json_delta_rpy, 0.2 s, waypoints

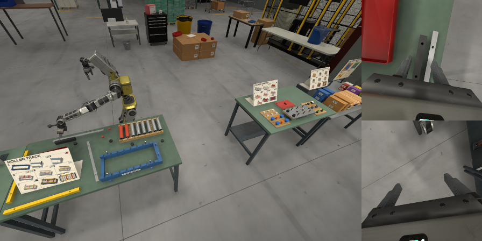R 330 -300 317, -1 0 -100, 26 97 0, 110. L 642 418 111, 42 -2 -91, -2 -100 1, 50. Base. Camera -103 1713 1314, -27 -65 -71, -94 35 3

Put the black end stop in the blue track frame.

{"right": {"position": {"x": -0.2, "y": 0.0, "z": 0.1}}, "left": {"position": {"x": 2.0, "y": 2.0, "z": -7.0}, "rotation": {"roll": 0.4, "pitch": -0.5, "yaw": 1.0}}, "base": {"forward": -0.2, "left": 0.0, "turn_left": 0.0}}
